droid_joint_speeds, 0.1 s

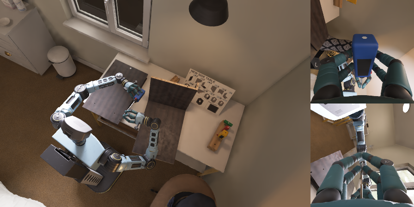R joints 39 40 -9 112 134 -85 -26, 368 -106 1124, -28 95 -13, 23 20 95, 0, tips 18 -7 130, 19 7 130, -19 9 132, -19 -10 131. L joints 76 18 -73 55 -13 64 -73, 568 -72 1062, -16 -98 9, 29 4 96, 34, tips 18 27 131, 19 -23 129, -19 -24 129, -19 27 132. Torso joints 605. Base. Camera 22 -468 2448, 37 17 -91, 57 -82 8

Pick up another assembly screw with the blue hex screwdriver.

[0.30, 0.03, -0.20, -0.27, 0.25, 0.02, 0.57, 1.00, 0.000, 0.000, 0.000, 0.000, 0.000, 0.000, 0.000, 0.000, 0.000, 0.000, 0.000, 0.000, -0.20, 0.12, -0.03, 0.23, 0.17, -0.14, 0.34, 0.83, 0.000, 0.000, 0.000, 0.000, 0.000, 0.000, 0.000, 0.000, 0.000, 0.000, 0.000, 0.000, 0.001, 0.000, 0.000, 0.00]
